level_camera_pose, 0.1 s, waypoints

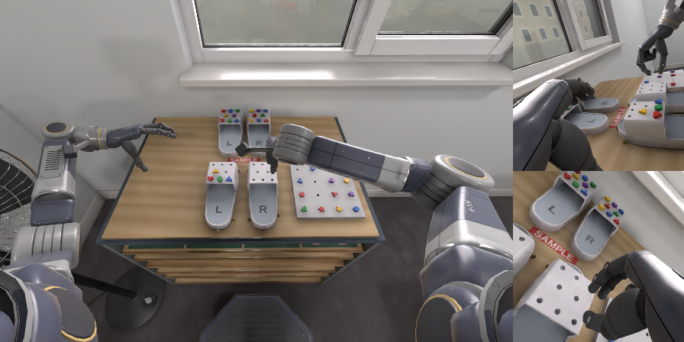R 50 491 405, -1 100 2, -5 -2 100, 23, tips 16 28 125, 24 66 126, 6 66 126, -10 41 66, -22 39 59. L -298 465 433, 65 76 -8, -67 53 -52, 96, tips 15 23 117, 21 -116 118, 4 -117 119, -12 -117 115, -28 -114 95. Base. Head 0 52. Camera 621, 0 79 61, 100 0 0
R512623351499600502495498600023t500500500i500500500m500500500r500500500l500500500 L425616358565576492433553448096t500500500i500500500m500500500r500500500l500500500 B500500500 E500500

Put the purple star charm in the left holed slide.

R525623349500600501499499600023t500500499 L425616358565576492432552448096i500499499r499500500
